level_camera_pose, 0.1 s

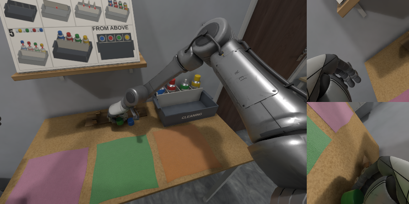R -186 503 478, -4 94 34, -100 -1 -9, 29, tips 15 28 134, 25 74 135, 6 74 136, -11 68 131. L -495 298 230, -12 99 -6, 40 -1 -92, 69, tips 12 -8 134, 25 -93 135, 6 -93 135, -11 -94 131. Base. Head -15 38. Camera 547, 0 62 79, 100 0 0
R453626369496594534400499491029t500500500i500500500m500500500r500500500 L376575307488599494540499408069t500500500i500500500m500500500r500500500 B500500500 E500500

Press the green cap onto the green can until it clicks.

R456619369496594534400500490015t503530489i498482494m500488496
